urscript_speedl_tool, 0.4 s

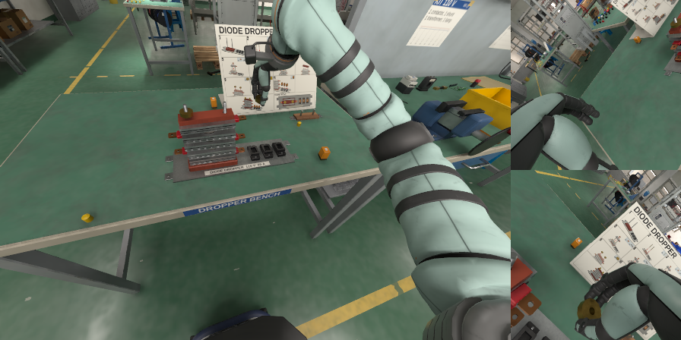R 33 212 428, 1 100 0, -29 0 96, 21, tips 13 21 104, 21 54 105, 5 56 105. L -448 75 108, 0 100 0, 9 0 -100, 72, tips 12 3 105, 21 -82 105, 5 -82 105. Base. Camera 396, 7 76 65, 100 -9 0

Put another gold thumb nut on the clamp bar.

speedl(in_tool([0.164, -0.040, -0.105, 0.00, 0.00, 0.00]), a=5) # right
rq_move(236) # right
set_thumb([0.000, 0.000, 0.000]) # right
set_index([0.000, 0.000, 0.000]) # right
set_middle([0.000, 0.000, 0.000]) # right
speedl(in_tool([-0.001, 0.000, 0.001, 0.00, 0.00, 0.00]), a=5) # left
rq_move(26) # left
set_thumb([0.000, 0.000, 0.000]) # left
set_index([0.000, 0.000, 0.000]) # left
set_middle([0.000, 0.000, 0.000]) # left
set_base([0.000, 0.000, 0.000])
